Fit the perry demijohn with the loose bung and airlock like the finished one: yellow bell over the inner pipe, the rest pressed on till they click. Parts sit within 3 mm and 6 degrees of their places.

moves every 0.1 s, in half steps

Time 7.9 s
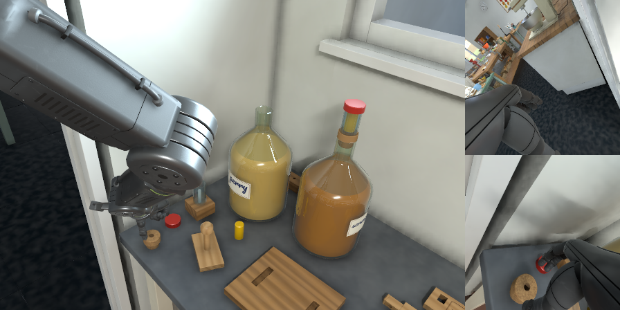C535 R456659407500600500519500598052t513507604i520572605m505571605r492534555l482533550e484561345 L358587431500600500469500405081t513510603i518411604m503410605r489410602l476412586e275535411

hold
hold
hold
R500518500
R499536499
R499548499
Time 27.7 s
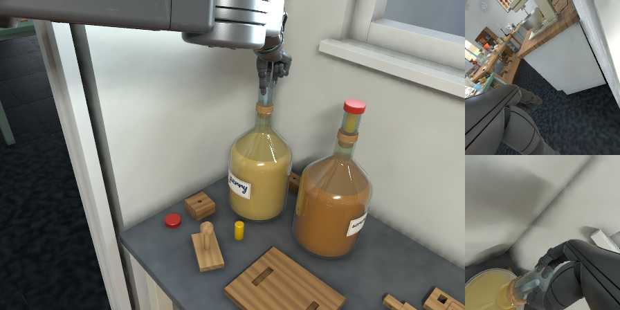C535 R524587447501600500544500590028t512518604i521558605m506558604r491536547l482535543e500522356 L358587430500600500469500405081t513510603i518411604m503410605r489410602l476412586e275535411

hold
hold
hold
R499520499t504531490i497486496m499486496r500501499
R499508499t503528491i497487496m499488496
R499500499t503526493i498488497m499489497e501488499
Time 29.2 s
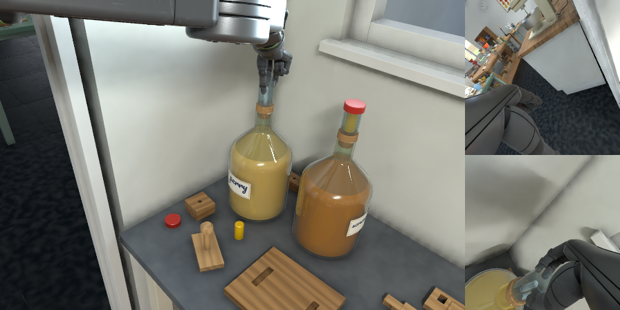C535 R524586447500600499544501590031t512515605i520559605m505558605r492536547l482535543e500521356 L358587431500600500469500405081t513510603i518411604m503410605r489410602l476412586e275535411

R499478499t500499500i500502500
R497454497
R495432493500504500500i500501500m500501500
R492424482500510500500t500497500i500503500m500504500
R476436449500516500500t500498500i500503500r500500501l500500501
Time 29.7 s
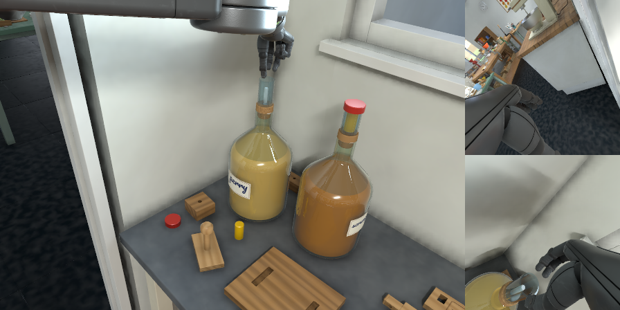C535 R523574446501600499547501588036t512513605i520562606m505561605r492536547l482535543e501517353 L358587431500600500469500405081t513510603i518411604m503410605r489410602l476412586e275535411

R463456413500522500500t501500500r500499503l500499503
R452484386499526501500t501502500r500497504
R447508379499528501500t501503500m501501500r500499504l501499504
R451546391499530501500l500500503
R457580410499532501500r500500502
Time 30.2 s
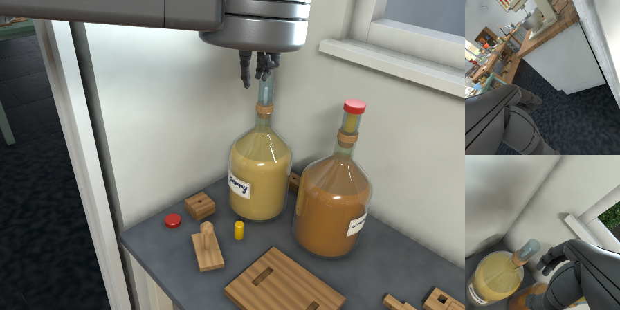C535 R513574423501600500564500577036t513515605i520563606m505563605r492535552l482534547e505514333 L358587430500600500469500405081t513510603i518411604m503410605r489410602l476412586e275535411

R470610435499532501500r500500502l500500501
R480626457499530501500l500500501e498526511
R487634475500528500500r500500502
R491634486500526500500l500500501
R495636493500526500500
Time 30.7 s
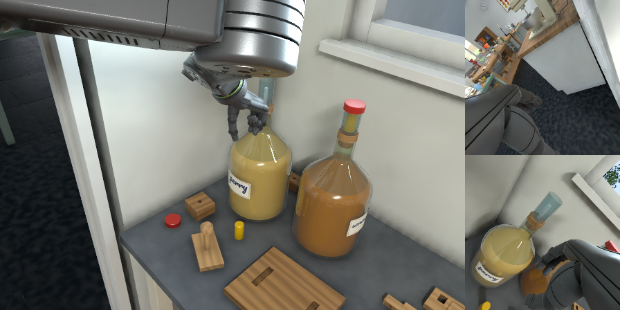C535 R510602415500600499579501561036t513515605i520563606m506563605r492534554l481534549e505521334 L358587431500600500469500405081t513510603i518411604m503410605r489410602l476412586e275535411

R497636497500526500500r500500501
R496636499500524500500
R496636499501524499500r500499501e468570562
R497636500501524499500
R499636499501524499500
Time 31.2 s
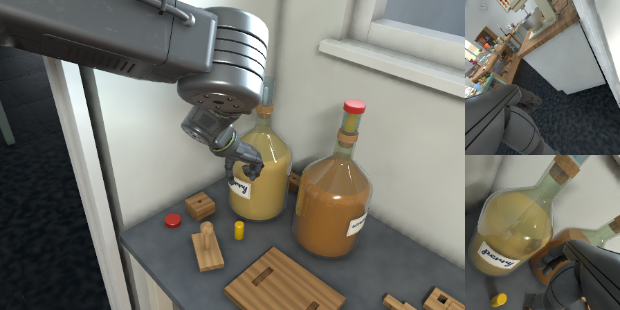C535 R510632415499600499589501545036t513515605i520563606m506563605r492534555l482534549e499536348 L358587431500600500469500405081t513510603i518411604m503410605r489410602l476412586e275535411

R499632499501524499500l501499501
R497624497501522499500
R496604499501516499500
R496578499501510499500e445554537
R497546500
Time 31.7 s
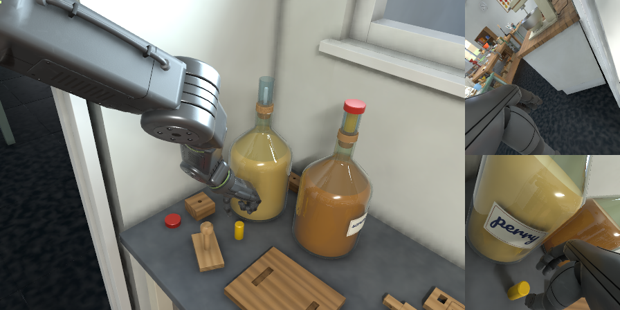C535 R509655415499600500594501533036t513515605i520563606m506563605r492533556l482533550e485553358 L358587431500600500469500405081t513510603i518411604m503410605r489410602l476412586e275535411

R500520500
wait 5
R500500500
hold
hold
R500518500
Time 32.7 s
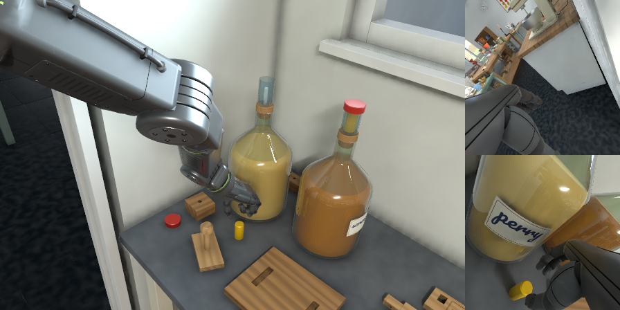C535 R510656415500600500595500533036t513515605i520563606m506563605r492533556l482533550e483555359 L358587431500600500469500405081t513510603i518411604m503410605r489410602l476412586e275535411

R500536500
R499548499
R499546499
R499532499
hold
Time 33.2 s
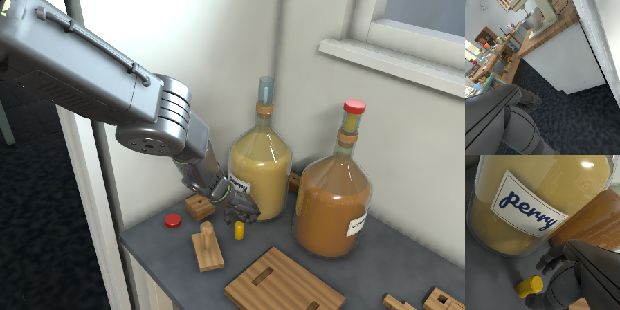C535 R510664416500600500594500533036t513515605i520563606m506563605r492533556l482533550e474562363 L358587431500600500469500405081t513510603i518411604m503410605r489410602l476412586e275535411

hold
hold
hold
Rt500506500i500494500m500495500
hold
Ri500494500m500495500
